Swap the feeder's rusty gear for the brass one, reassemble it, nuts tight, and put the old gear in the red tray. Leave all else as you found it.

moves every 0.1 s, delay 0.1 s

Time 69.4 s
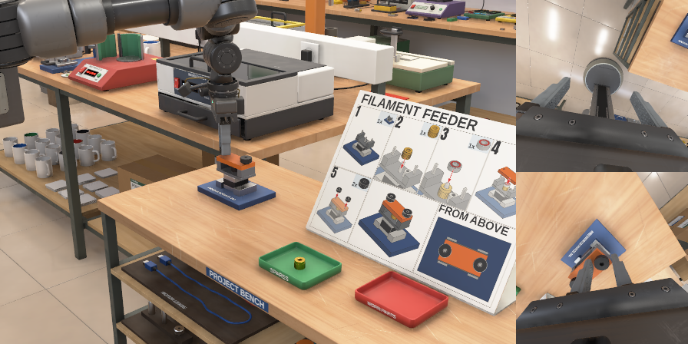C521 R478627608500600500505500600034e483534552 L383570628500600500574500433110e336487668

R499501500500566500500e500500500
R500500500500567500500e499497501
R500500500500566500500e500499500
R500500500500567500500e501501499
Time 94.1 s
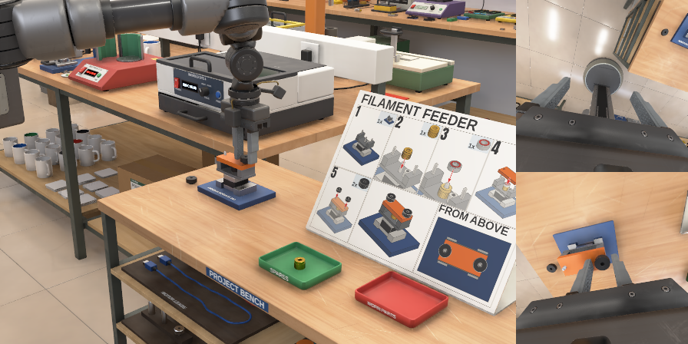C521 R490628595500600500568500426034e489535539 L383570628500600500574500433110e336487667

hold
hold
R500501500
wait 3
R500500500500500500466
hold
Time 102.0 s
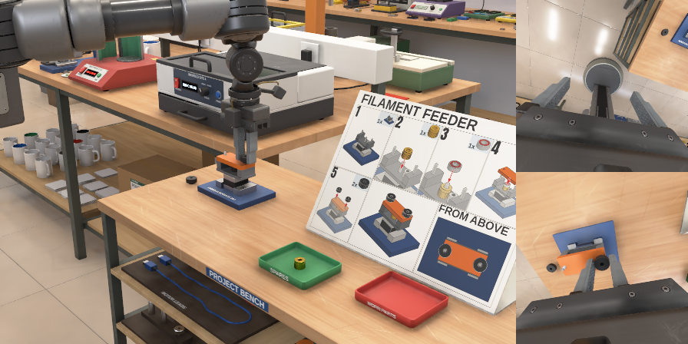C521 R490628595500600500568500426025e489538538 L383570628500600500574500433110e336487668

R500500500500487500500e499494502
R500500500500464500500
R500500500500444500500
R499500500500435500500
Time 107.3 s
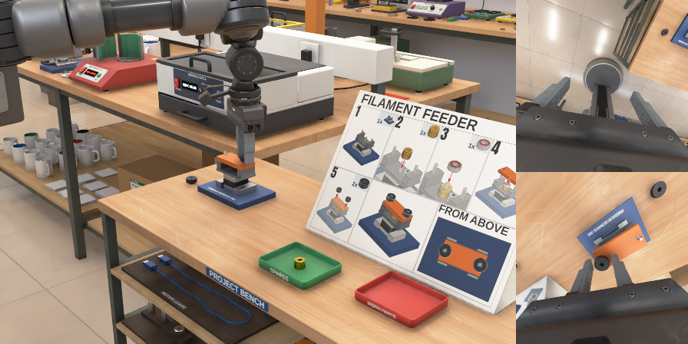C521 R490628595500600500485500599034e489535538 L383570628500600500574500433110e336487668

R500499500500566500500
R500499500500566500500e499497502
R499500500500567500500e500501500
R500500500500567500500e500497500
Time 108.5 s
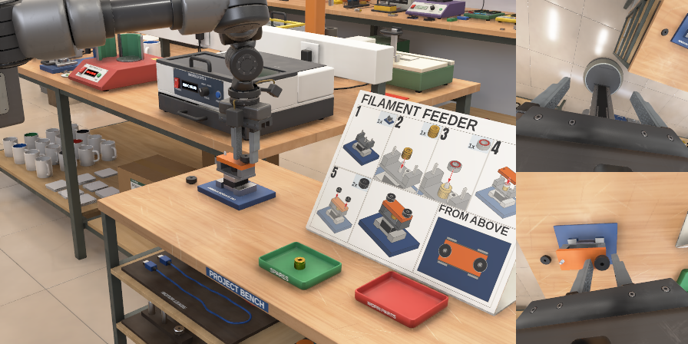C521 R490628595500600500574500433034e489535539 L383570628500600500574500433110e336487668

hold
hold
hold
R499500500500500500466
hold
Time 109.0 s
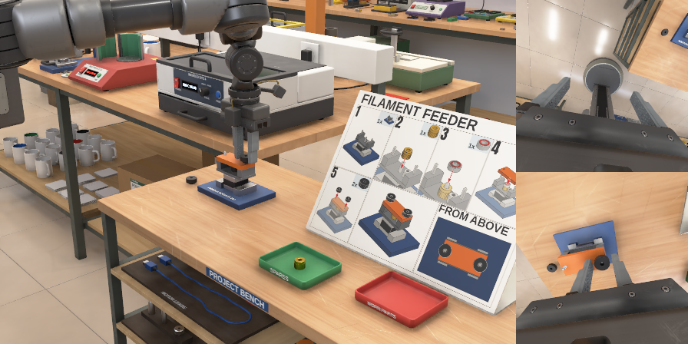C521 R490628595500600500568500426034e489535539 L383570628500600500574500433110e336487667

hold
R500500500
hold
hold
R500500500500487500500
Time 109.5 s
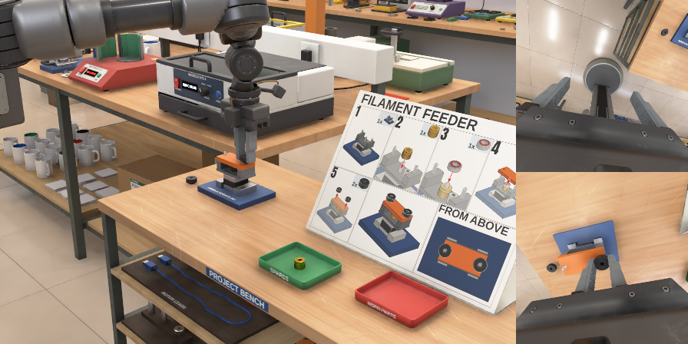C521 R490628595500600500567500426023e489535539 L383570628500600500574500433110e336487667

R500500500500464500500
R500500500500443500500e498489503
R500500500500435500500
R499500500500433500500
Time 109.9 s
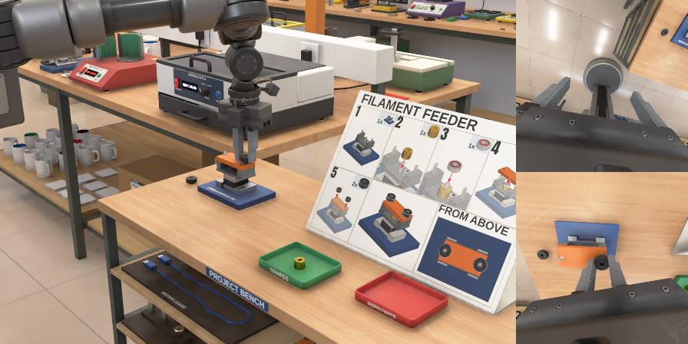C521 R490628595500600500590500456023e489533539 L383570628500600500574500433110e336487667

R499500500500433500500e497487504
R499500500499433500500
R499500500499433500500
R499500500499434500500e499498502
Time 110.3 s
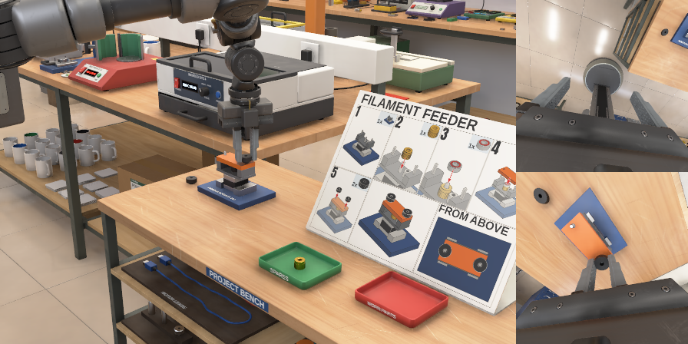C521 R490627595500600500591500541023e488528541 L383570628500600500574500433110e336487668

R499500500500433500500
R499500500500434500500e500500500
R499500500499434500500e500500500
R499500500499433500500
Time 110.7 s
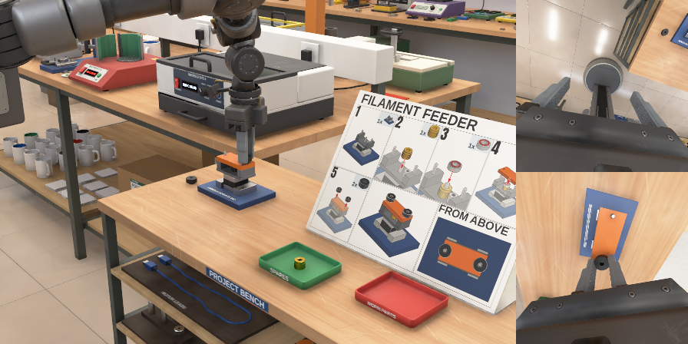C521 R490627595500600500518500598023e487527541 L383570628500600500574500433110e336487668

R499500500500432500500e500502501
R499500500500433500500e500502501
R499500500500434500500
R499500500500433500500e500500500
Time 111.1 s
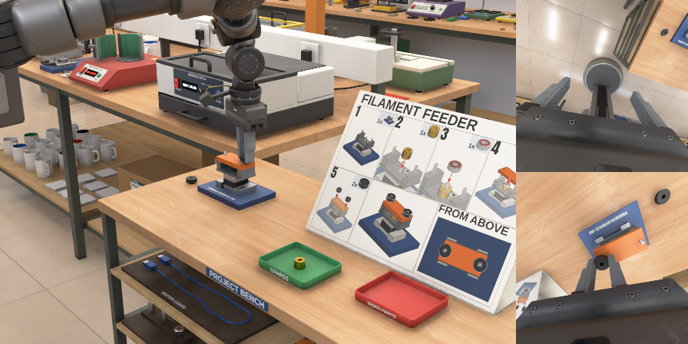C521 R490627595500600500437500577023e487527541 L383570628500600500574500433110e336487668

R499500499500433500500e500500500
R499500499500433500500e501503499
R499500499500434500500e500500500
R499500499500434500500e501502498
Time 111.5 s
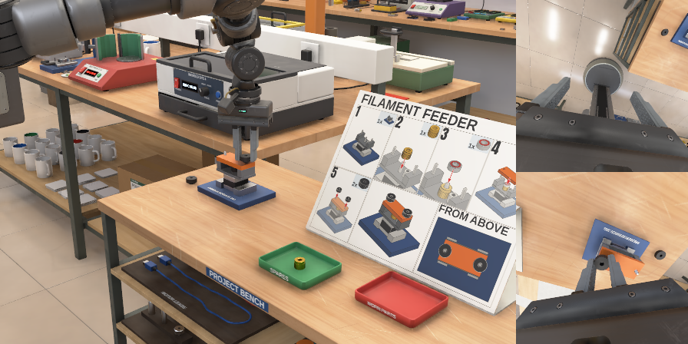C521 R490627595500600500400500501023e487527541 L383570628500600500574500433110e336486668

R499500499500433500500
R499500499500433500500e500500500
R500500500500433500500
R500499500500447500500
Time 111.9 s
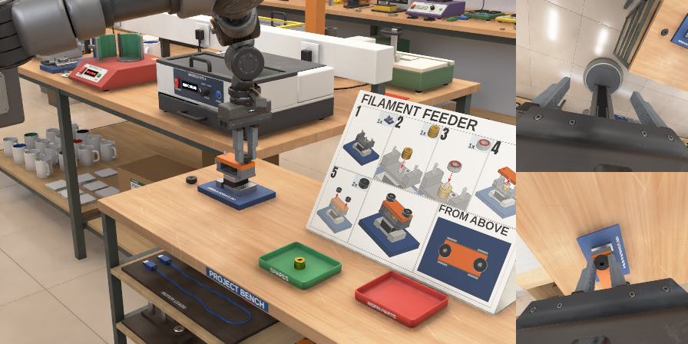C521 R490627595500600500427500432023e487527542 L383570628500600500574500433110e336487668

R500497500500469500500
R500496500
hold
hold
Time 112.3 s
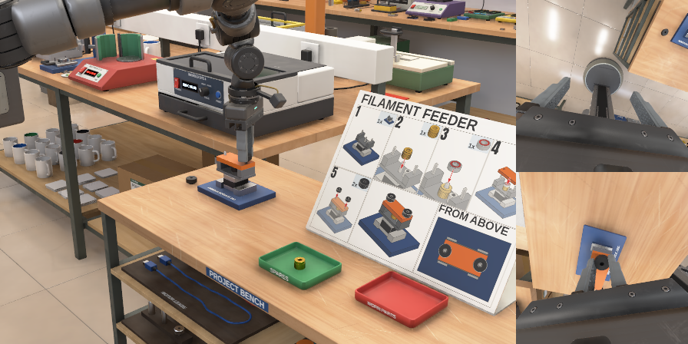C521 R490627595500600500467500406023e487525542 L383570628500600500574500433110e336487668

R500499500500500500500
hold
R500499500500501500500
R500494500500506500500
R501489498500512500500
R505485491500522500500
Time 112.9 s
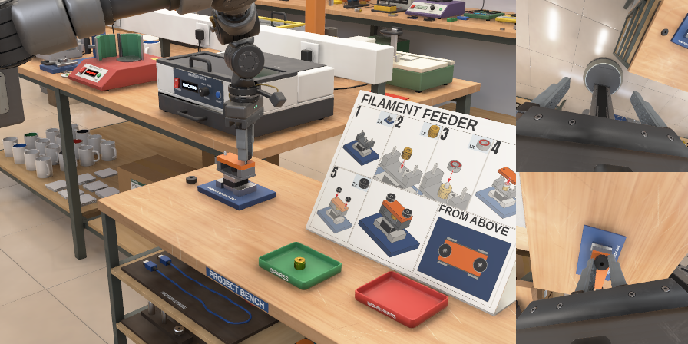C521 R490626595500600500465500406023e487524542 L383570628500600500574500433110e336487668

R510486481500532500500
R518491469500542500500
R523498459500548500500
R525508458500553500500
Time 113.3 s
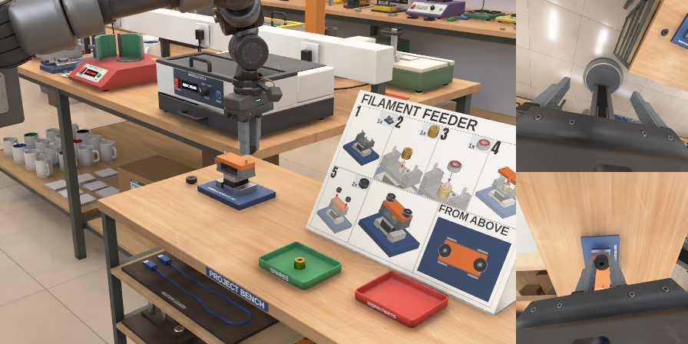C521 R493621589500600500433500426023e489523534 L383570628500600500574499433110e336487668

R521517463500556500500
R514532475499557500500
R507543488500554500500
R502549497500550499500
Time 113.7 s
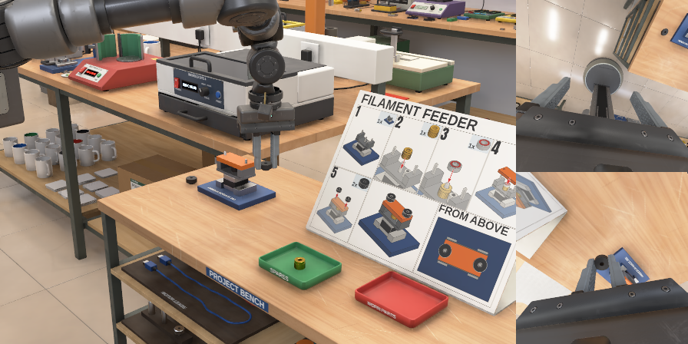C521 R502626575500600500401500488023e492530521 L383570627500600500574500433110e336487668

R500546500500544499500
R500537500500534499500
R500529500500525500500
R500520500501514500500
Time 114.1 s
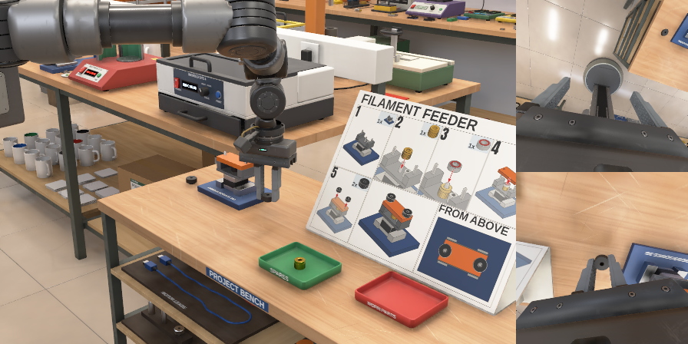C521 R502644574500600499411500545023e493543523 L383570628500600500574500433110e336487668

R499514500
R500508500
hold
hold
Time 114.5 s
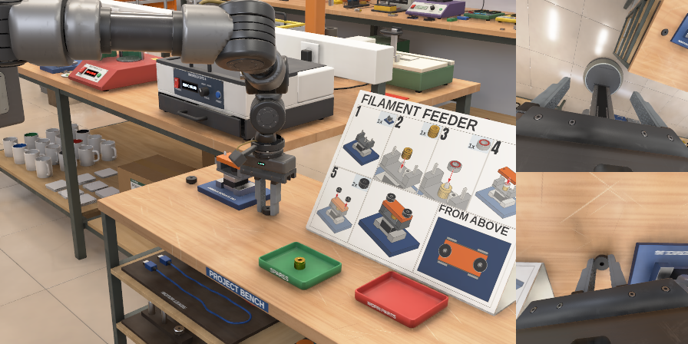C521 R502650574500600500417500556023e493548523 L383570628500600500574500433110e336487668

hold
R500501500500500500533
hold
hold
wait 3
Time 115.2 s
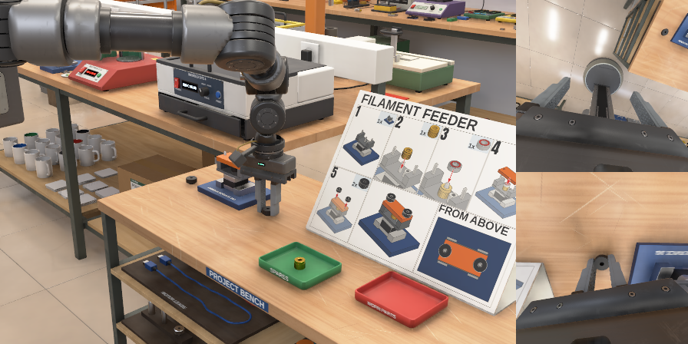C521 R502650574500600500417500556029e493548523 L383570628500600500574500433110e336487668

hold
R499499500
R499498500500501500500
R500493500500505500500e500493499
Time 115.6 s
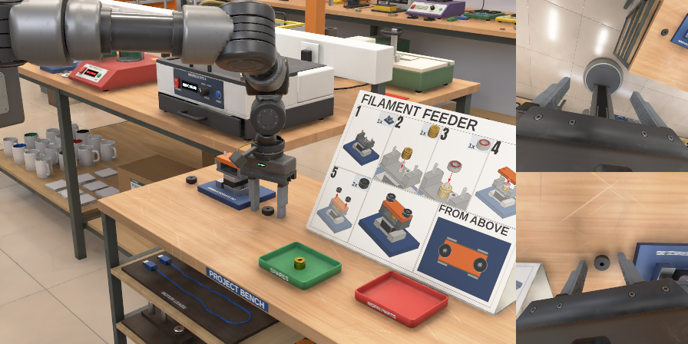C521 R502650574500600500417500555056e493548523 L383570628500600500574500433110e336487668

R500487500500511500500
R500476500500520500500
R500466500500528500500
R500456500500536500500
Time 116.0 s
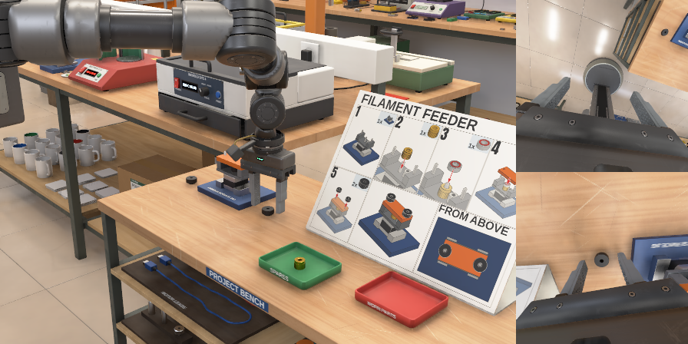C521 R502644574500600500428500569056e493544521 L383570628500600500574500433110e336487668

R499450501500543500500e500475492
R494451508500549500500e498468503
R489457516499552500500e496466514
R480471529499553501500e494474528
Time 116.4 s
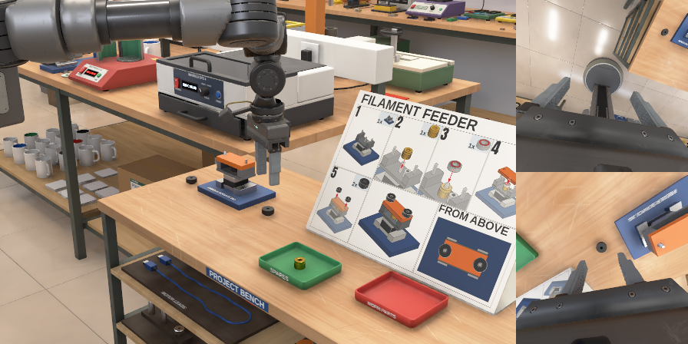C521 R502628575500600501468499595056e493536519 L383570628500600500574500433110e336486668

R474485539500552501500e492485538
R470496545500550500500e491496543
R471499545500547500500e489498544
R474501539500540500500e488498541
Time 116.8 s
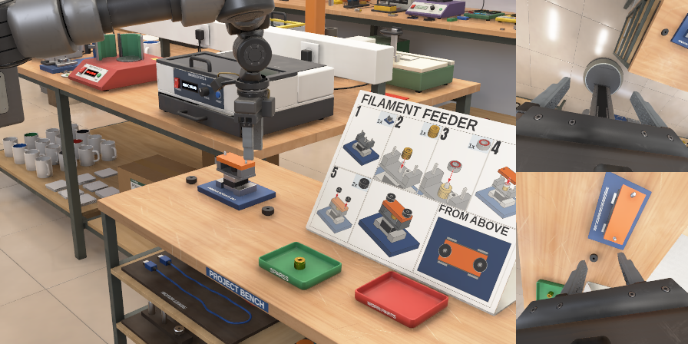C521 R492621590500600500542500591056e489529535 L383570628500600500574500433110e336487668

R479502532500532500500e489498533
R485506521500522500500
R492510512500513500500
R497508504
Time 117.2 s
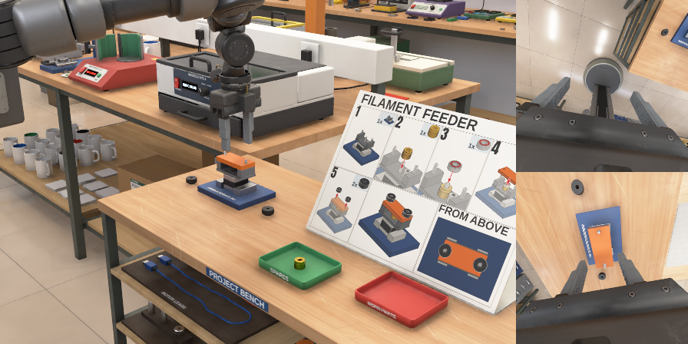C521 R485621600500600500572500570056e486529544 L383570628500600500574500433110e336487668

R500504501
hold
hold
hold
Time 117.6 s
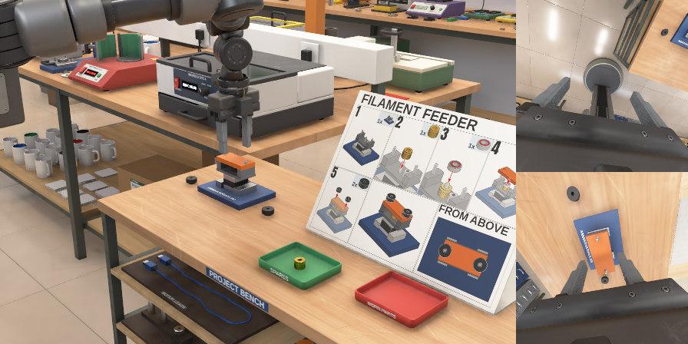C521 R484624601500600500575500567056e486531546 L383570628500600500574500433110e336487668

R500508500
R500515500
R500520500500500501500
R500518500
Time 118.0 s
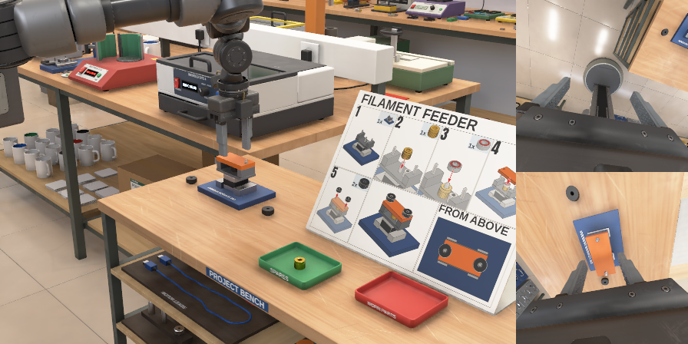C521 R484627602500600500575500567056e486534546 L383570628500600500574500433110e336487668

R500512500501500500500
hold
hold
hold
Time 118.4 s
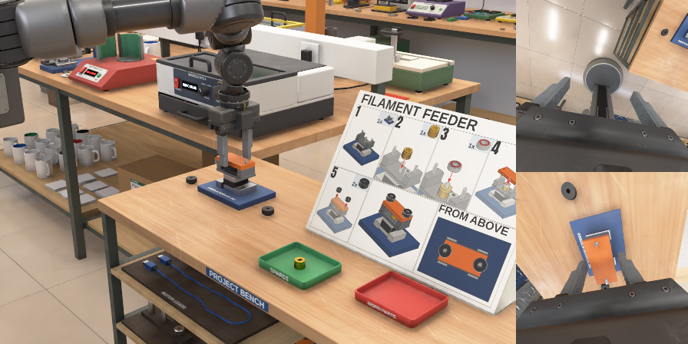C521 R484631602500600500574500567056e486536546 L383570628500600500574500433110e336487668

hold
R500500500500500500460
R500500500500500500460
R500500500500500500460
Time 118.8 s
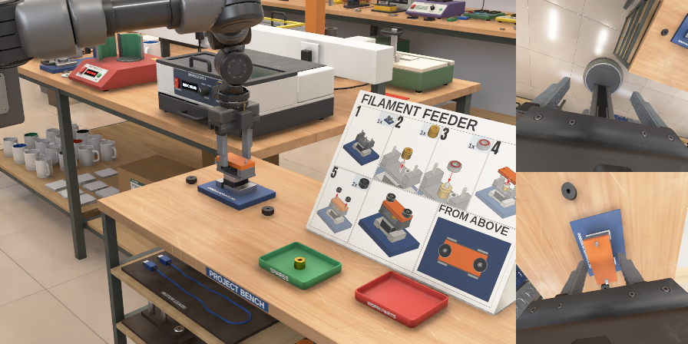C521 R484631602500600500574500567049e486536546 L383570628500600500574500433110e336487668

R500499500500500500460
R500499500500500500490
R500499500500500500490
R500497500500500500490
R500492499
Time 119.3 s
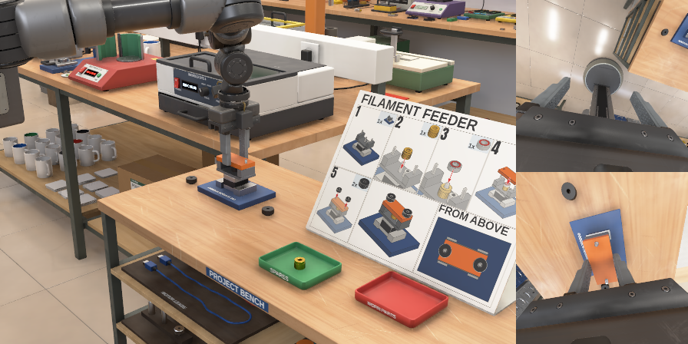C521 R484631602500600500574500567039e486536546 L383570628500600500574500433110e336487668

R500485500
R499482500
R499480494
R499480482
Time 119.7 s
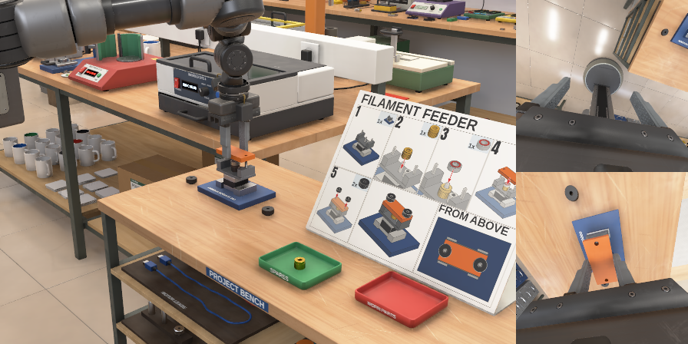C521 R484625601500600500574500567039e487532545 L383570628500600500574500433110e336487668

R499483467
R498490453
R497498444e512496449
R497504441e510499447
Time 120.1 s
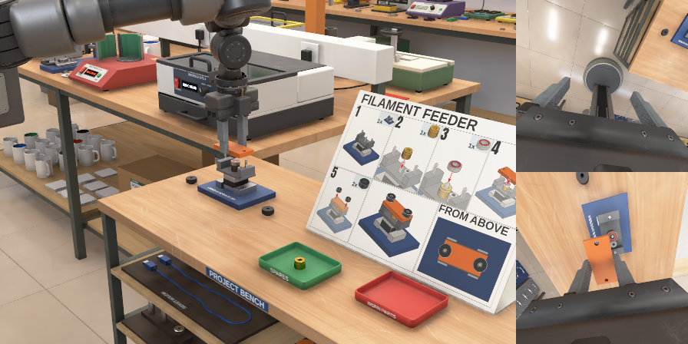C521 R483621586500600501574499567039e491529529 L383570628500600500574499433110e336487668

R497514448
R497529458
R498544472
R499553487
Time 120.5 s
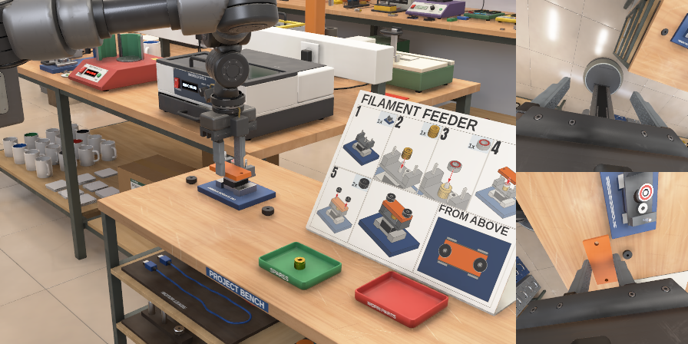C521 R482628570500600501574500567039e493532517 L383570627500600500574500433110e336487668

R500551496
R500544500
R500532500e499518509
R499521500
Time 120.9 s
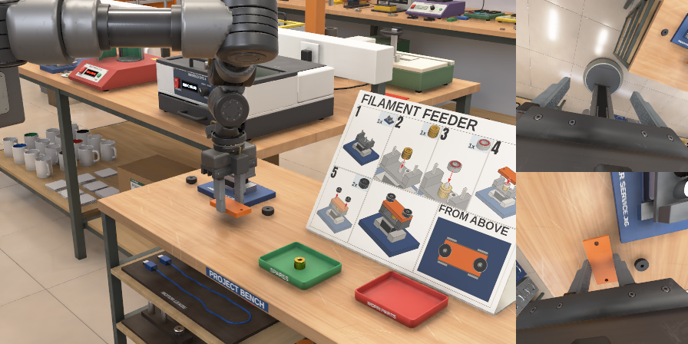C521 R482646568500600500574500567039e493544517 L383570628500600500574500433110e336486668

R499512500
R500505500500500500500
hold
R500500500
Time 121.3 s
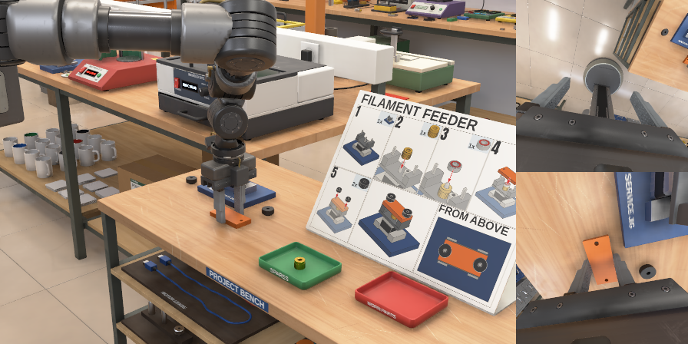C521 R482650568500600500575500567039e493547518 L383570628500600500574500433110e336486668

hold
R500500500500500500512
R500500500
hold
hold
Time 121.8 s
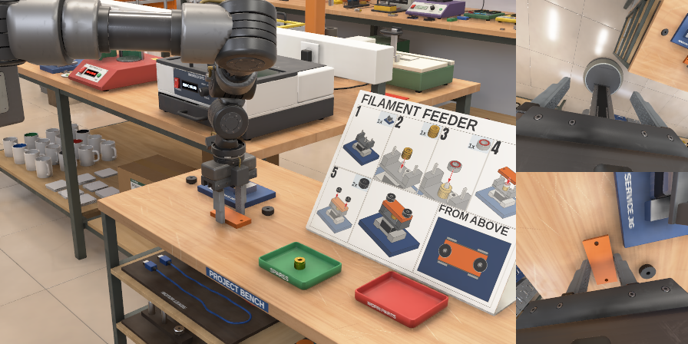C521 R482650568500600500575500567051e493547518 L383570628500600500574500433110e336486668

R500498500
R500491500
R500481500
R499467500
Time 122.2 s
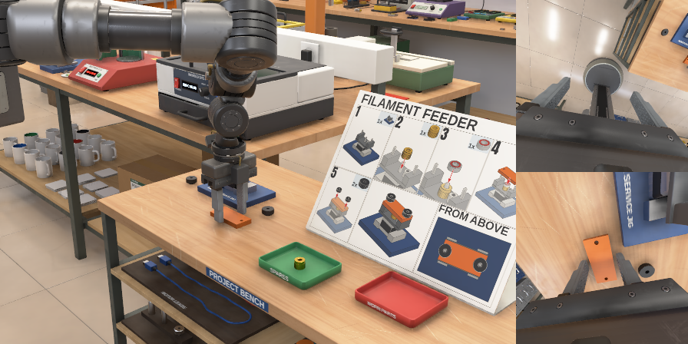C521 R482648568500600500574500567051e493546518 L383570628500600500574500433110e336486668

R499456501
R500447504
R500446510e498467501
R501454524e496469517
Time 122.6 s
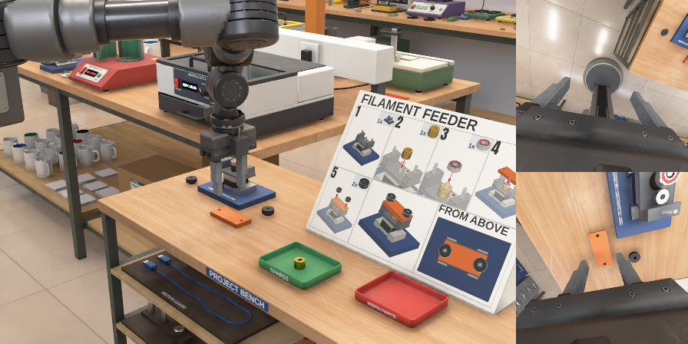C521 R482632569500600501574500567051e493538515 L383570628500600500574500433110e336486668

R502467540
R503483553
R503493558
R502501556
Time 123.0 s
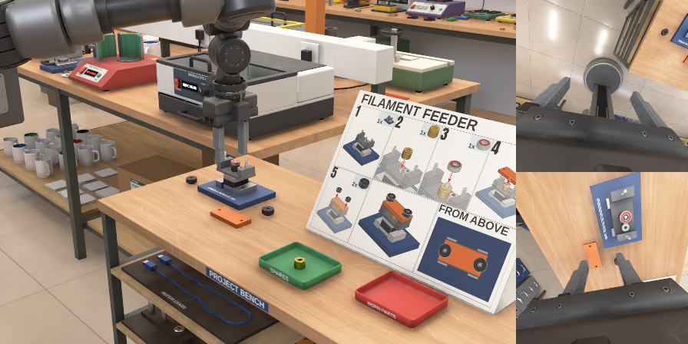C521 R483620584500600500574500567051e491529525 L383570628500600500574500433110e336487668

R502503550
R501507535
R501511519
R501509506
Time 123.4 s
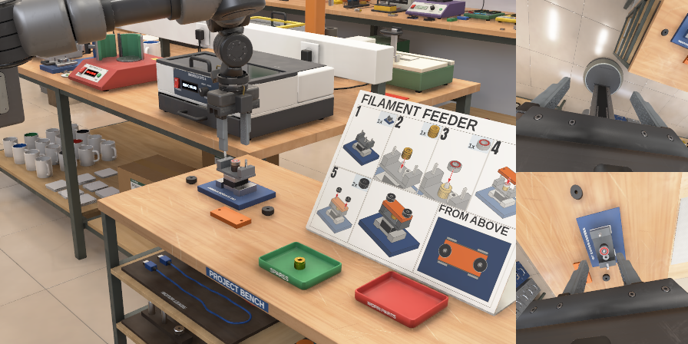C521 R484622601500600500574501567051e487530543 L383570628500600500574500433110e336486668

R501505501
hold
hold
hold
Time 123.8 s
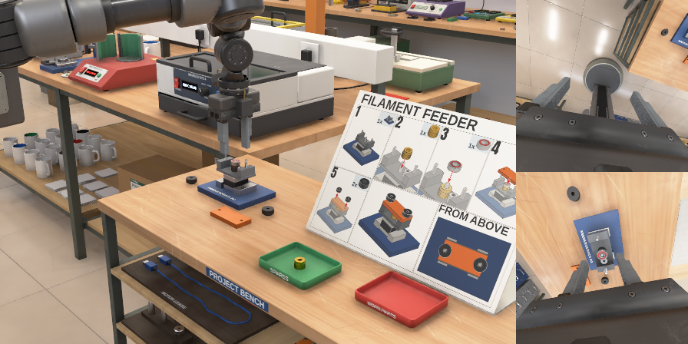C521 R484624601500600500574500567051e486532545 L383570628500600500574500433110e336487668

R500507500500500500485
R500515500
R500520500
R500518500
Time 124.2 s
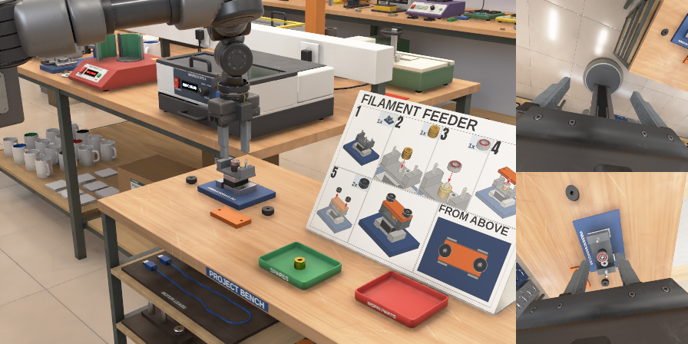C521 R484628602500600500574500567041e486534546 L383570628500600500574500433110e336487668

R500512500
hold
hold
hold
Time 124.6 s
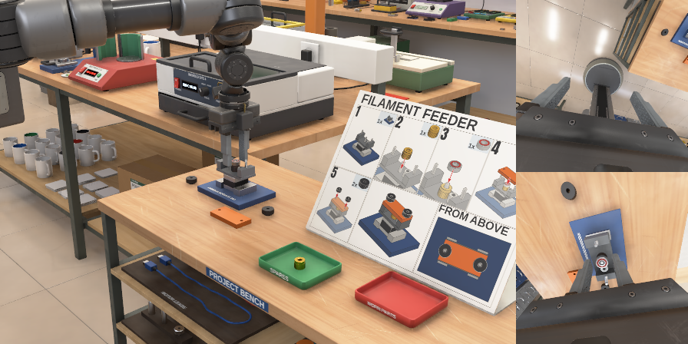C521 R484632602500600500574500567036e486537546 L383570628500600500574500433110e336487668

hold
hold
R500500500500500500464
hold
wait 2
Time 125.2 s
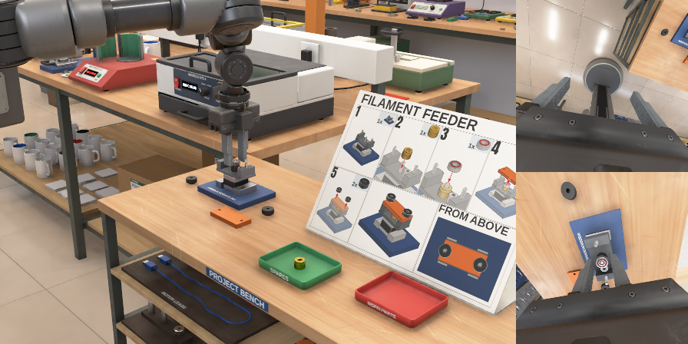C521 R484632602500600500574500567023e486537546 L383570628500600500574500433110e336487668

hold
hold
R500497500e499494501
R500491500
R499482499
